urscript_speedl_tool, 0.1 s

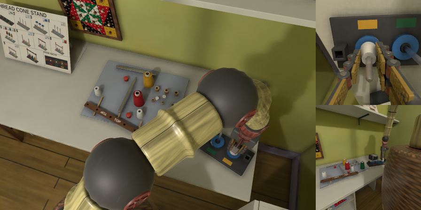R 280 1037 362, -1 100 0, -80 -1 60, 28. Base. Camera 1931, -4 87 49, 100 4 0

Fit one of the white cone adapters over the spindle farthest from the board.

speedl(in_tool([0.000, 0.000, 0.000, 0.00, 0.00, 0.00]), a=5)
rq_move(167)
set_base([0.000, 0.000, 0.00])
